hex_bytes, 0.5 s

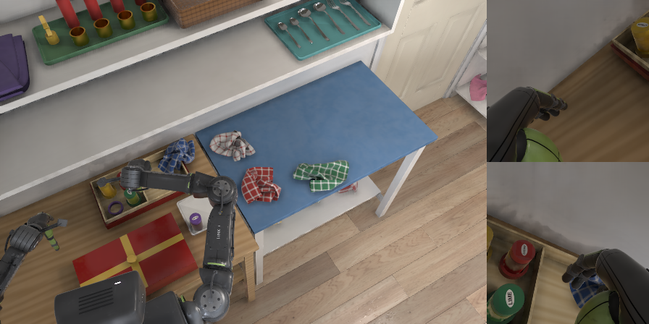R -430 1267 744, -1 100 1, -20 -1 98, 62, tips 15 9 124, 24 85 125, 6 85 125, -10 40 66, -21 39 60. L -704 1269 541, 0 100 0, 44 0 -90, 96, tips 15 12 123, 21 -106 124, 4 -106 125, -13 -107 122, -28 -104 102. Base. Camera 2206, -3 84 54, 100 4 0

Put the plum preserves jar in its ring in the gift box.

4614877EC8008008005BB800800800800800800800800800800800800800800800804800800800800800000800800800800800800800800800800800800800800800800800800
